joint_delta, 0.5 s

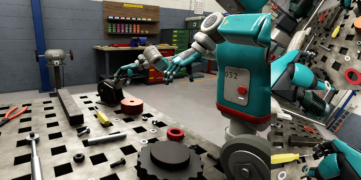R joints 18 63 -4 127 25 -81 87, 382 -281 144, 46 14 -88, 64 -73 22, 34, tips 10 9 82, 14 53 83, 3 53 83, -8 53 80, -19 54 72. L joints 108 28 -84 124 71 -78 82, 313 -30 199, -7 -15 -99, -94 35 1, 63, tips 10 8 81, 14 -69 82, 3 -70 83, -8 -70 80, -19 -69 68. Torso joints 282. Camera 669 370 315, -46 -85 -27, -88 47 1

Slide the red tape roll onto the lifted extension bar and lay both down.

R761227257318253294602501t500500500i500500500m500499500r500500500 L422524446541405602475500
